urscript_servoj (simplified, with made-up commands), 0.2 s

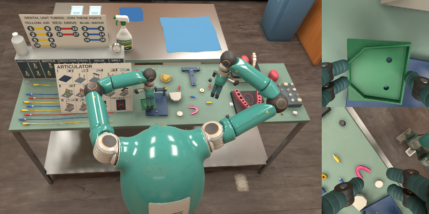R joints 94 103 -40 123 -53 111 91, 292 -328 309, 0 0 -100, -80 60 0, 27, tips 0 -23 145, 12 21 146, -12 22 146. L joints 99 34 -72 95 -89 90 81, 441 -4 80, -2 0 -100, 100 0 -2, 67, tips 0 44 145, 12 -39 147, -12 -40 147. Torso joints 463. Base. Camera -532 164 1387, 57 -14 -81, -17 -98 6
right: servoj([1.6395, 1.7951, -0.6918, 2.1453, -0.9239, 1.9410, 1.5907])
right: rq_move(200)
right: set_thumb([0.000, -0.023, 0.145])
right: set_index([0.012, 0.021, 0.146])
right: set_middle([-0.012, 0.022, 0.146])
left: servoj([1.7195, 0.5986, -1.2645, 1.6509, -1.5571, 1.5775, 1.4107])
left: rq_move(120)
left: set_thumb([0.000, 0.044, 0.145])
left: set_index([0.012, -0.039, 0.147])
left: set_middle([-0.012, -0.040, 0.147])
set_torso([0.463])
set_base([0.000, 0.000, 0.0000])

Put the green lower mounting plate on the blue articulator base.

right: servoj([1.6388, 1.7936, -0.6926, 2.1456, -0.9238, 1.9400, 1.5918])
right: rq_move(199)
right: set_thumb([0.000, -0.024, 0.145])
right: set_index([0.012, 0.022, 0.146])
left: servoj([1.7298, 0.5048, -1.2811, 1.5236, -1.5814, 1.5585, 1.2538])
left: rq_move(149)
left: set_thumb([0.000, 0.028, 0.144])
left: set_index([0.012, -0.027, 0.145])
left: set_middle([-0.012, -0.027, 0.145])
